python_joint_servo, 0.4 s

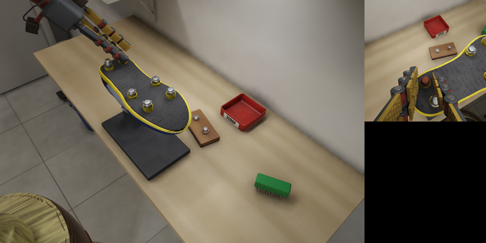R joints -37 -24 23 111 -38 55 78, 464 148 246, 55 -23 -81, -38 -93 0, 27. Torso joints 41. Camera 255 -394 632, 39 54 -75, 81 -59 -1
arm.servo_j([-0.641, -0.414, 0.408, 1.943, -0.667, 0.962, 1.353])
arm.gripper.move(0.027)
torso.move(0.041)

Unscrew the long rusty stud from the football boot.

arm.servo_j([-0.697, -0.274, 0.417, 1.801, -0.684, 1.225, 1.745])
arm.gripper.move(0.012)
